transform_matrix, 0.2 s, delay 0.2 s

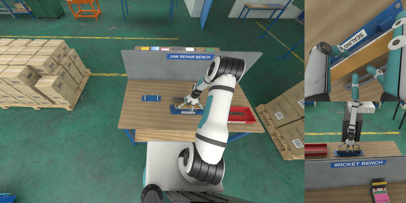R 566 -145 68, -1 0 -100, 100 -1 -1, 59, tips 0 -37 139, 113 -36 129, 22 30 139, -22 30 139, -111 -36 131. Base. Camera 15 188 944, 56 1 -83, 3 -100 0
matrix: 0.007 1.000 -0.013 0.566 1.000 -0.007 0.001 -0.145 0.001 -0.013 -1.000 0.068; gripper: 0.059; thumb: 0.000 -0.037 0.139; index: 0.113 -0.036 0.129; middle: 0.022 0.030 0.139; ring: -0.022 0.030 0.139; little: -0.111 -0.036 0.131
base: 0.000 0.000 0.000

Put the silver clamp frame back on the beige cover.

matrix: 0.007 1.000 -0.013 0.566 1.000 -0.007 0.001 -0.145 0.001 -0.013 -1.000 0.078; thumb: 0.000 -0.038 0.139; middle: 0.022 0.031 0.139; ring: -0.022 0.031 0.139; little: -0.113 -0.037 0.129
